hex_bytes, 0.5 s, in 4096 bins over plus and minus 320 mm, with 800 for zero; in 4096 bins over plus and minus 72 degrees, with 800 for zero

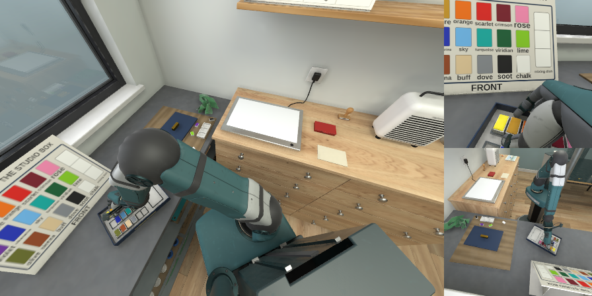R -475 681 156, -45 79 -41, -67 0 74, 19, tips 14 23 124, 16 71 125, 6 44 65. Base. Camera 710, 0 81 59, 100 0 0

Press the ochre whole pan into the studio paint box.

81A7807C18D671E868C968068028007FC7F57FE8007F982F800800800
